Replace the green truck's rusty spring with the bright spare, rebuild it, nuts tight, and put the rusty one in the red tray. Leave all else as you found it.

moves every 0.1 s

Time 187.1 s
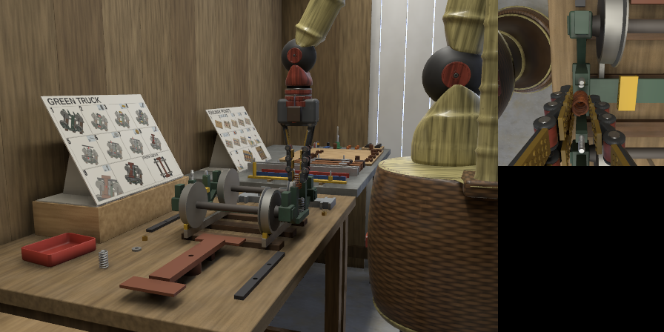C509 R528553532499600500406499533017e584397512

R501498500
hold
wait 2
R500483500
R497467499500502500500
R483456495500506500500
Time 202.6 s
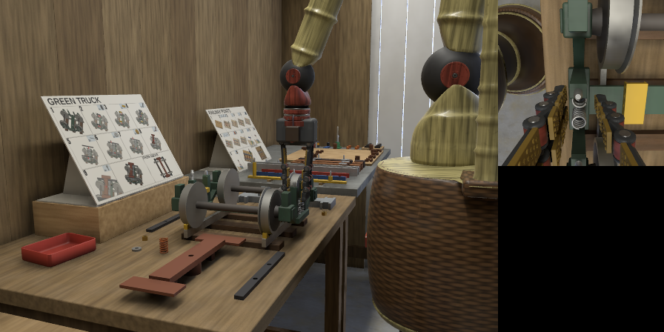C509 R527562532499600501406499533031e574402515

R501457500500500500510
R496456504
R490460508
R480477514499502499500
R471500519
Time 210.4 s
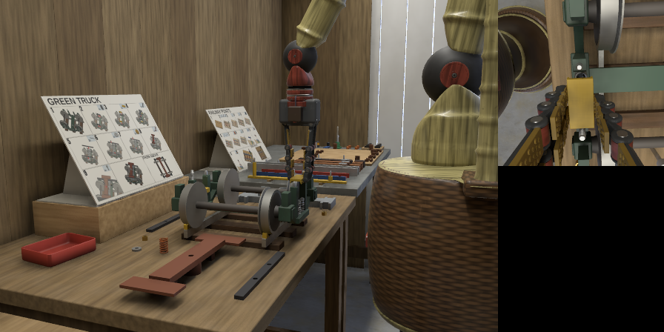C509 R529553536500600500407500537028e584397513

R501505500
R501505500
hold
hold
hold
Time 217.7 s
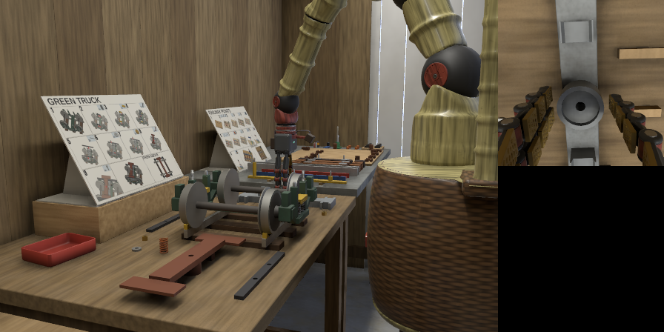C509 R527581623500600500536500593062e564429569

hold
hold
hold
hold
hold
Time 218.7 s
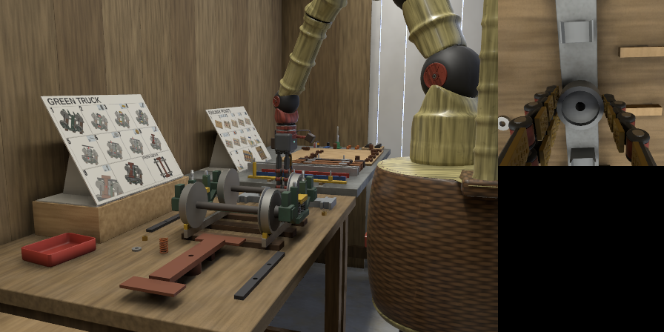C509 R527580622500600499536501593049e565428568

R499475501
R500478500
hold
hold
Re495501505
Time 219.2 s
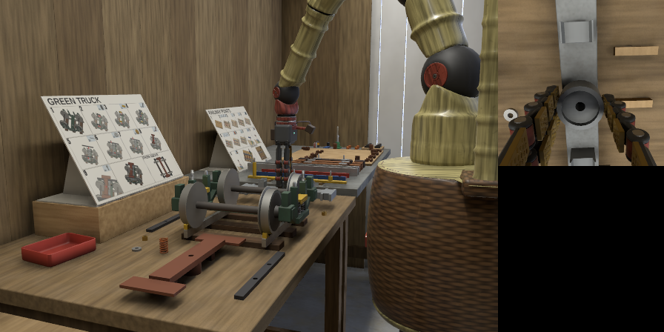C509 R527574622500600500536501593049e566424566

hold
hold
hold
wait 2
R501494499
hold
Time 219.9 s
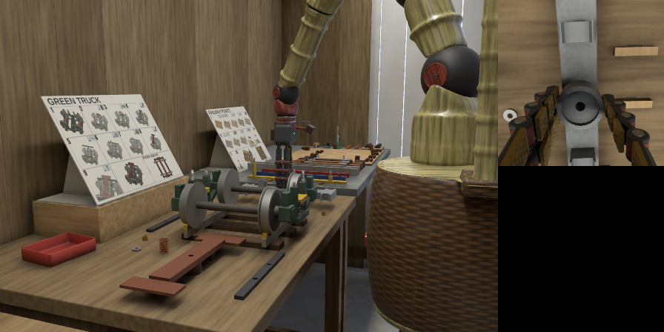C509 R527574622500600500536500593049e566424566

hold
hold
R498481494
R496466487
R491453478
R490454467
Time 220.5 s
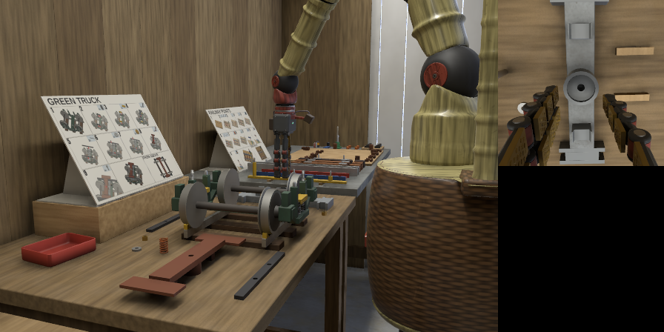C509 R525563618499600501536500593051e568417559

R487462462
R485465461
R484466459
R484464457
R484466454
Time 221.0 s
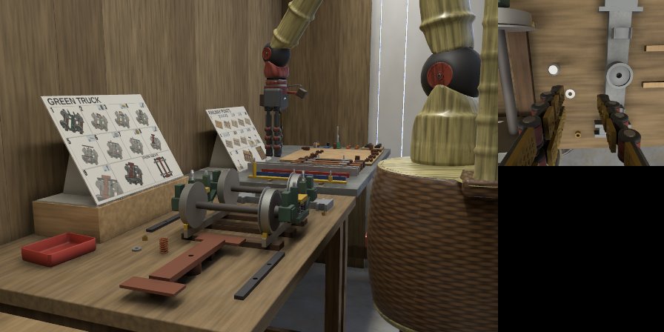C509 R517544599499600501536499593038e572405542

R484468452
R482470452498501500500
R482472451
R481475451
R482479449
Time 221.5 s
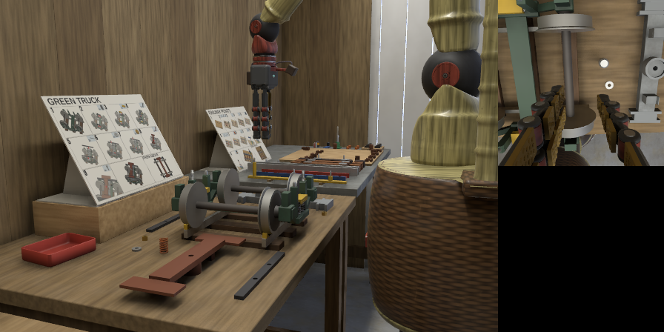C509 R508530576499600500537500593038e577397526

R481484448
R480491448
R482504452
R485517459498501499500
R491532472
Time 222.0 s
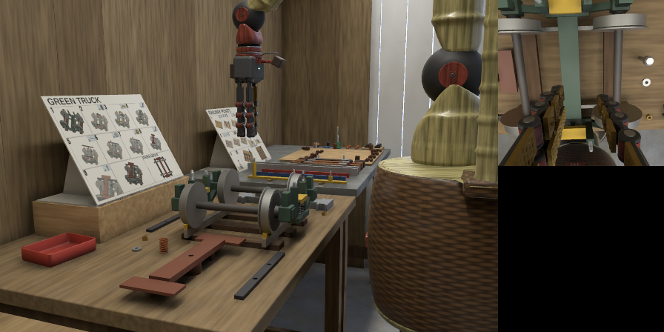C509 R498528552500600500537500593038e575396518

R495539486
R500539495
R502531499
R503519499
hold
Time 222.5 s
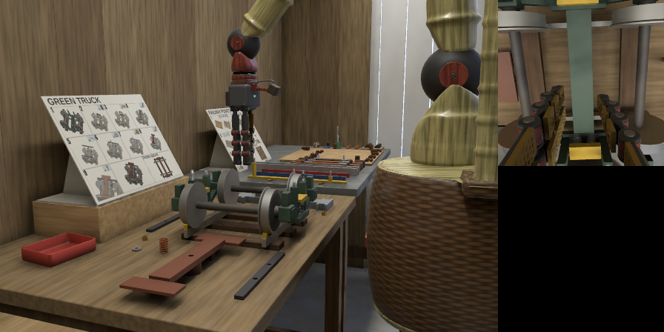C509 R496544548501600499537501593038e566401520

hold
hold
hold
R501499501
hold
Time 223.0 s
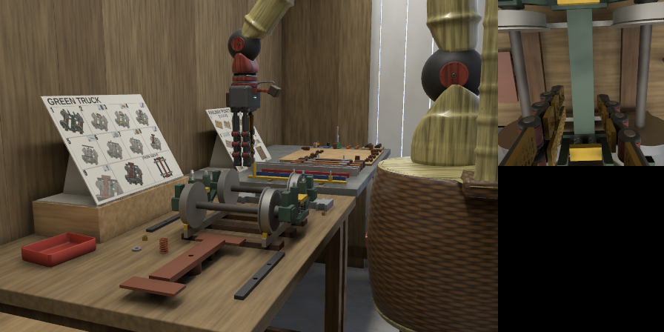C509 R496545548500600499537501593038e566402521

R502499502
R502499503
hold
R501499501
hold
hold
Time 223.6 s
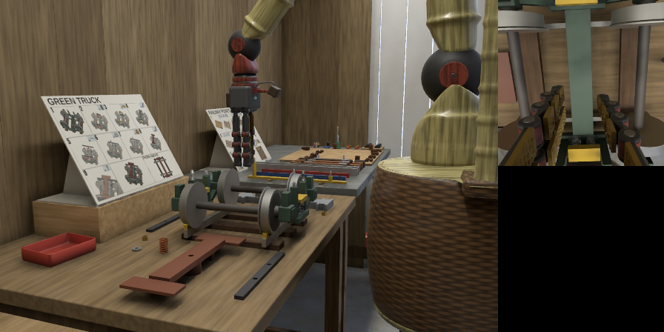C509 R496545549500600499537501593038e566402521

R507500514500500500530
R513503529
R519509545500501501500
R522515553
R524520557501501500500
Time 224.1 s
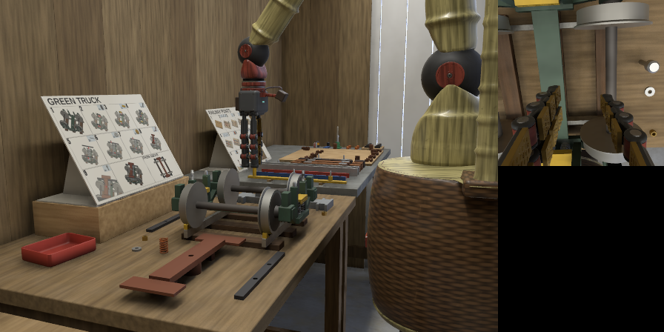C509 R502549564499600498538502592050e566404528

R524523558
R524525557501501500500
R524526557501502500500
R524526557
R524525557502501500500
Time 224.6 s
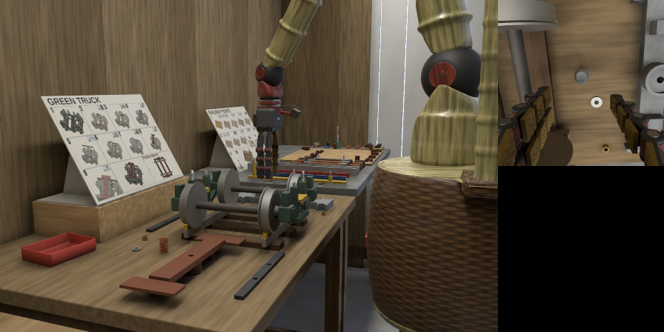C509 R514562593500600498540502592068e564412547

R523524556502501500500
R522522553502501500500
R518516544502501500500
R514509533
R507503517
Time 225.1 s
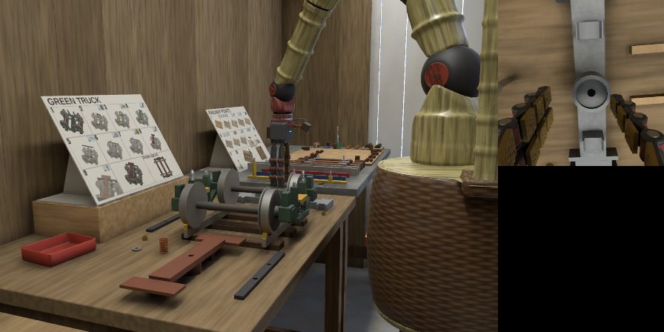C509 R524572618499600499541501591068e565422563

R503500505
hold
hold
hold
hold
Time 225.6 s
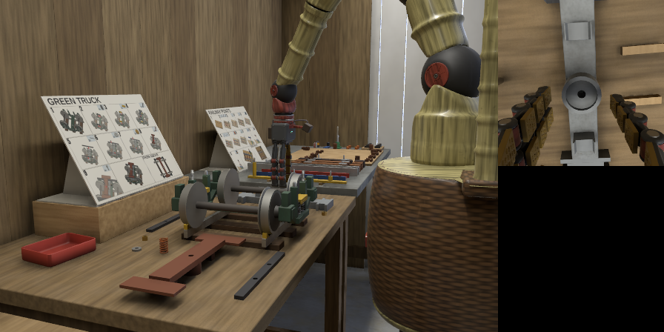C509 R525573619499600500541500591068e565423564

R500498497
hold
hold
hold
hold
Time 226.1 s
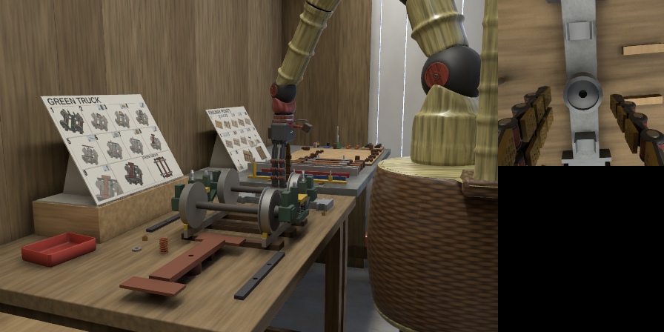C509 R525572619499600500541500591068e565423563

R500508500
R500517502500499500500
R500521501
R499516501
R500508499
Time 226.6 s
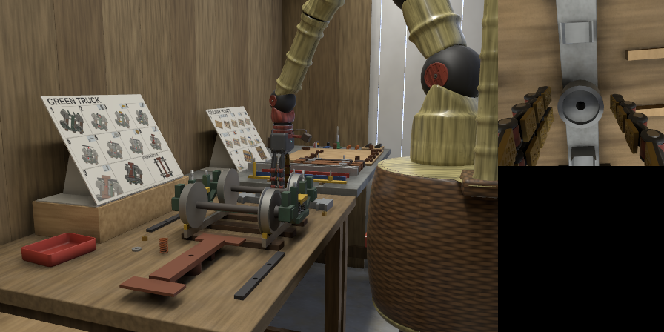C509 R524581620500600500540500591068e563428567

R501502498
hold
R501498498500500500470
hold
hold
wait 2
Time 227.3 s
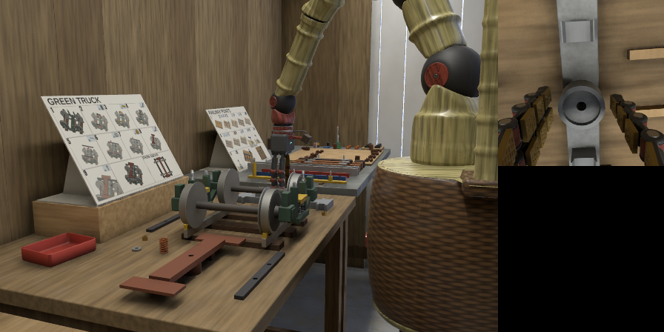C509 R524581619500600500540500591068e563428567

R501498499
hold
hold
hold
hold
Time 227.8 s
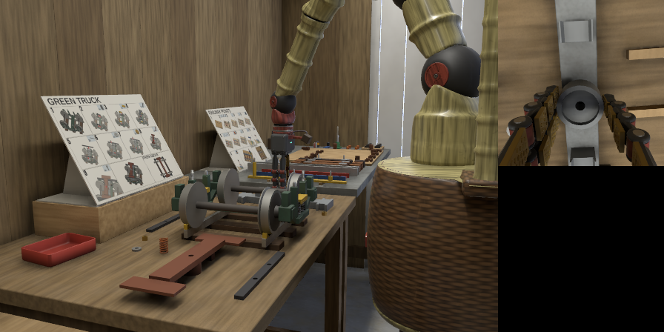C509 R525581620500600500540500591050e563428567

hold
hold
hold
hold
R500497499
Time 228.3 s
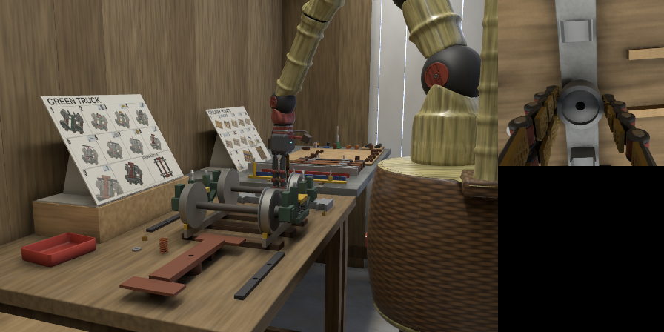C509 R525581620500600500540500591049e563428567

R500492499
R500486499
R500479499
R500475500
R501478499
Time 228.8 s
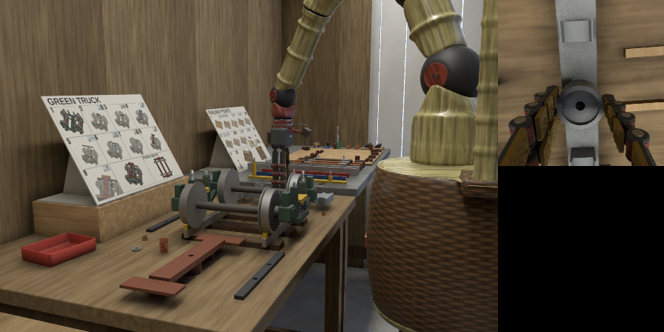C509 R524575619500600500540500591049e564425565

hold
hold
hold
hold
R499480495
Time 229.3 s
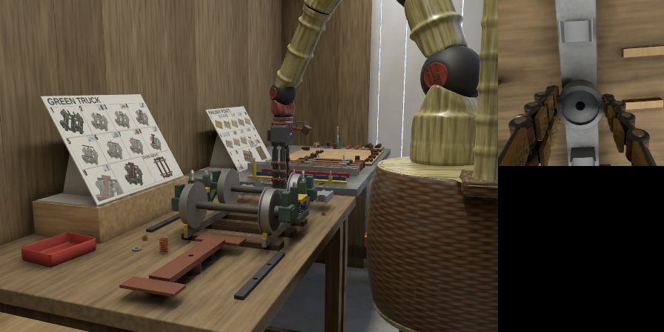C509 R524574619500600500540501591049e565424565

R497465489
R493453480
R491451471
R488452466500499500500
R486453464
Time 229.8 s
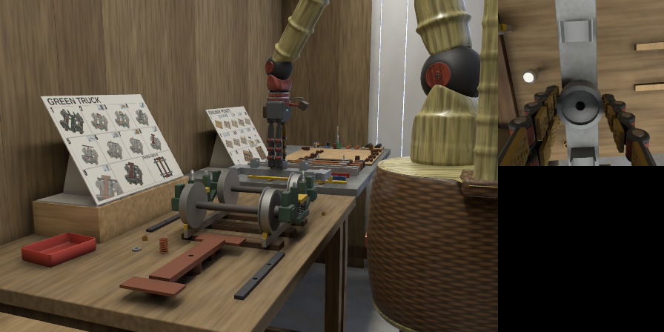C509 R520553607500600500540500592049e569411551

R486457462
R485458461
R485460459
R484461457500499500500
R484464455
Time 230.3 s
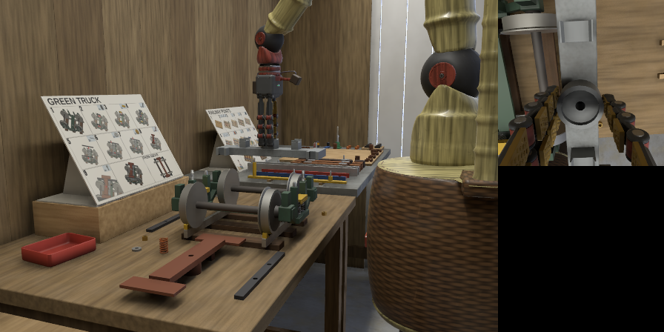C509 R512535587500600500539500592049e574401534

R483465454
R482469453499499501500
R482472452
R481479450499499500500
R481487449
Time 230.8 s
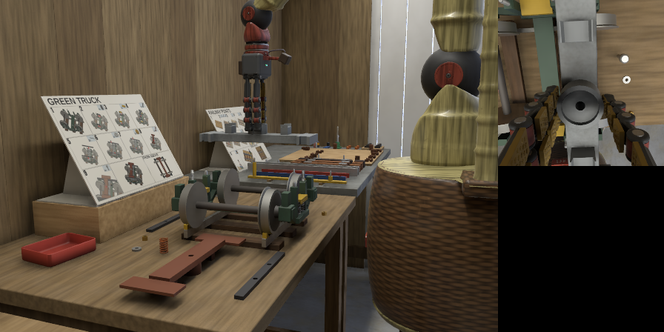C509 R503524563500600500539500592049e579395521

R482501453499499500500
R485516459
R490532472
R494541484
R499539494
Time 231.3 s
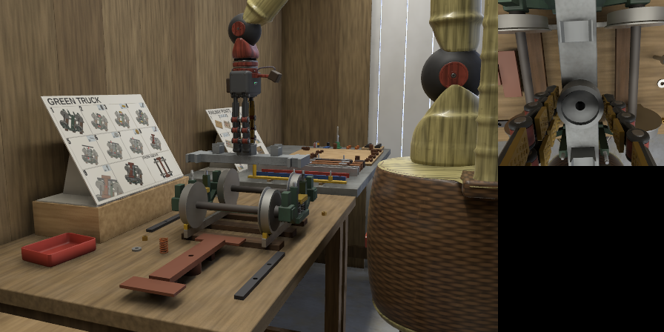C509 R496538548500600500538500593049e571398518

R501528499
R502513500
R502502500
hold
hold
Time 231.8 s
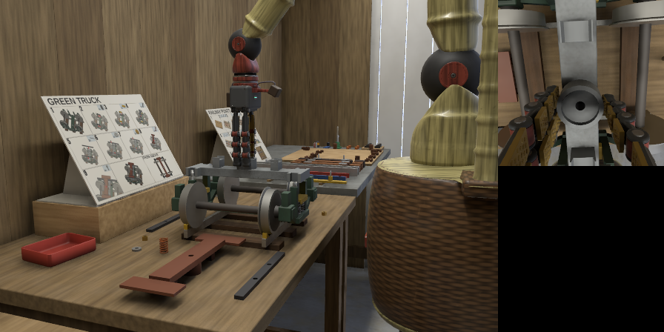C509 R496545548500600499538500593049e566401520

hold
hold
hold
R502495502
hold
hold
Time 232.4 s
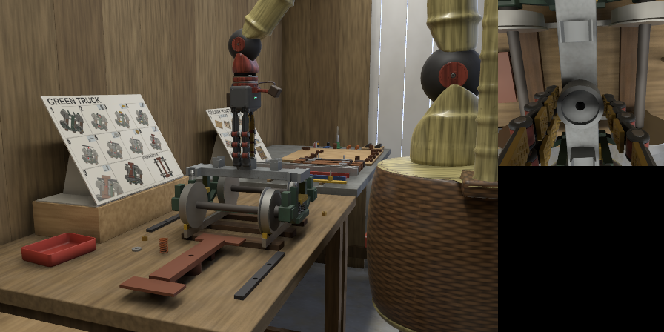C509 R496545548500600499538500593049e566401520

hold
R501496501
R501497501
R501500501
R501502500
R502503500
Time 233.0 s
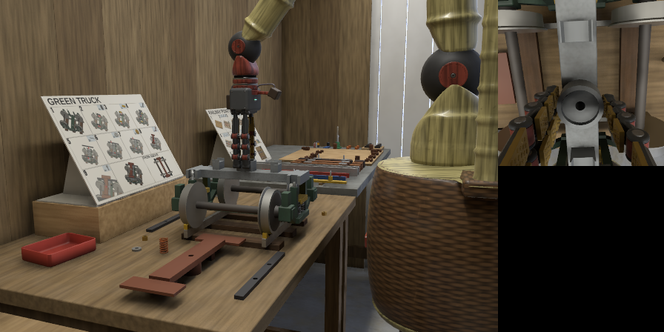C509 R496546548500600499538500593049e565402521

R502502500
hold
hold
hold
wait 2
R501504501
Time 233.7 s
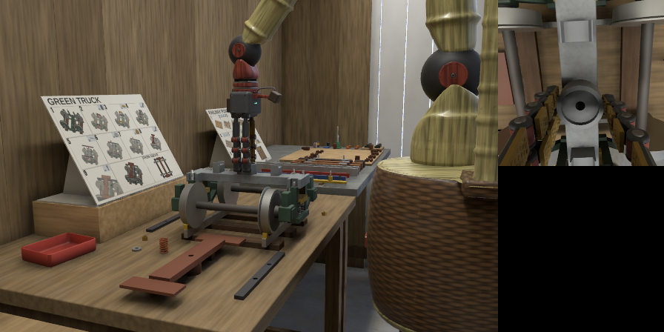C509 R497548548500600499538500593049e564403521

R501513501
R501516500
R501510500
R501502500
hold
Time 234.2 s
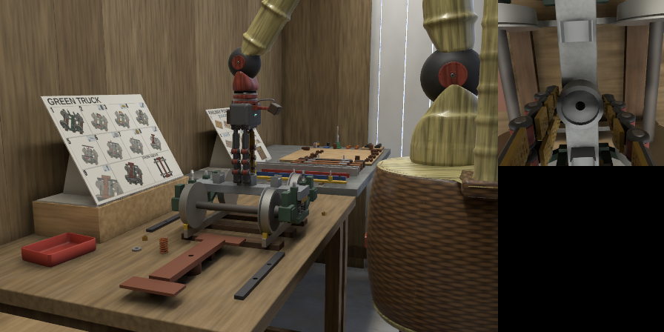C509 R496555548500600499538500593049e560406523

hold
R501499500500500500518
hold
hold
hold
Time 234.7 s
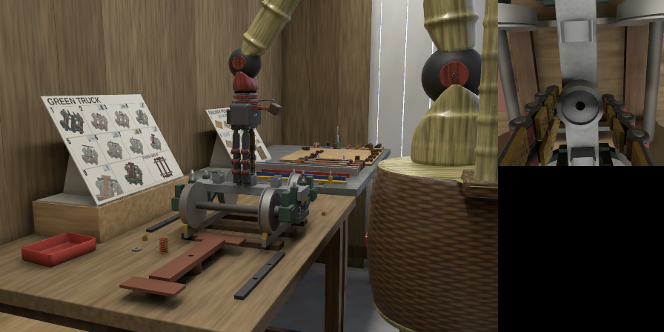C509 R496555548500600500538500593050e560406523

hold
hold
hold
hold
R502499501
hold
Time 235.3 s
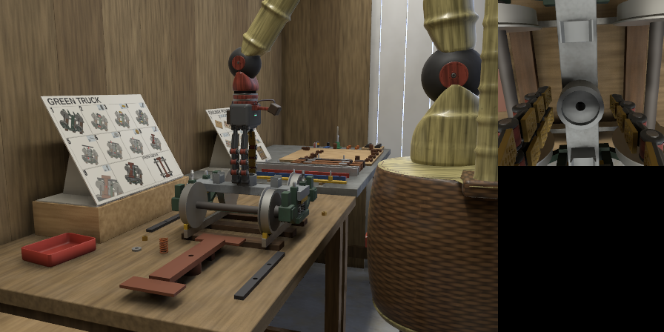C509 R496556548500600500538500593067e560406523

hold
hold
R501484500
R500469501500499500464
R496460503500495501500
R490463506500489500500
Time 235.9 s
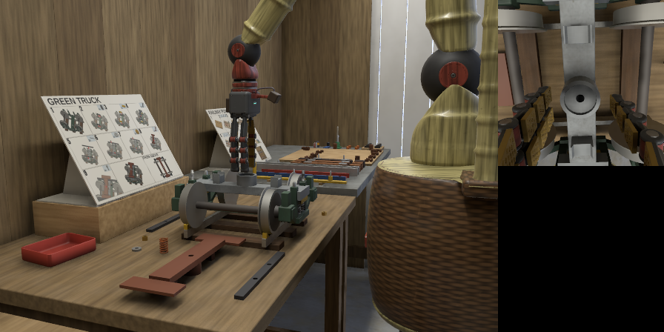C509 R496546549500600500536500593067e565402521

R476466513500479500500
R463470519500470500500
R456478523500464500500
R455485523500461500500
R456493523500460500500
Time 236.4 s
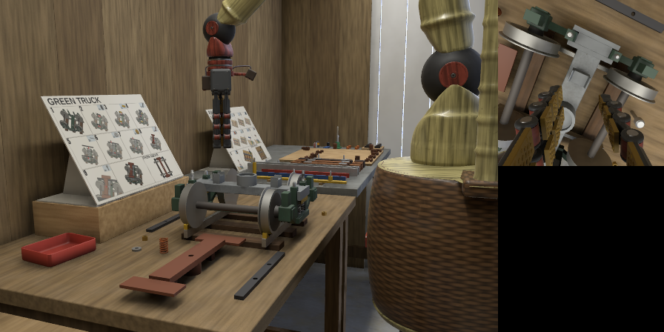C509 R478534557500600499484501599037e558404524

R455499523500461501500
R456510523500461501500
R457519522501462501500
R461532520501465501500
R464541518501469502500
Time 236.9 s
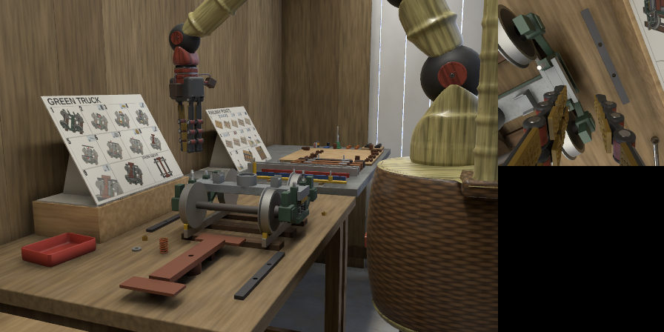C509 R455540569501600500427501568031e539418533

R471553515500474502500
R476559512500479502500
R484566508501485501500
R490566505501490501500
R496557502501495502500
